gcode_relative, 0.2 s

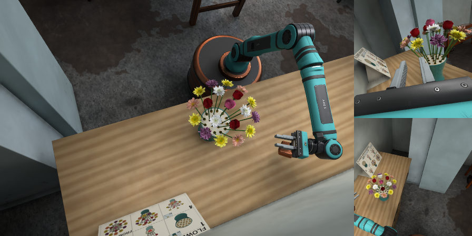R 693 -509 1076, -64 -77 0, -77 64 0, 28. Base. Camera 641 -1105 1968, -26 28 -92, 52 85 11

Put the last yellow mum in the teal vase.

G91 G1 X4.2 Y3.0 Z3.6 A-0.2 B-0.1 C0.8 S28.3
